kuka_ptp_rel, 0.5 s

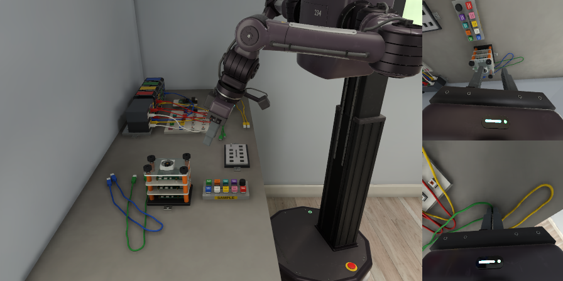R joints 79 99 -124 120 -39 -27 -31, 287 -436 17, 19 -12 -97, -76 -64 -7, 3. L joints 92 65 -87 100 -73 -1 97, 555 294 248, 34 -17 -93, 47 88 1, 40. Torso joints 780. Base. Camera 712 1038 640, -18 -86 -47, -97 22 -3

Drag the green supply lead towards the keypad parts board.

R: PTP_REL {A1 0.00, A2 0.41, A3 0.06, A4 0.05, A5 0.30, A6 0.39, A7 -0.45}
R: GRIP(15.6)
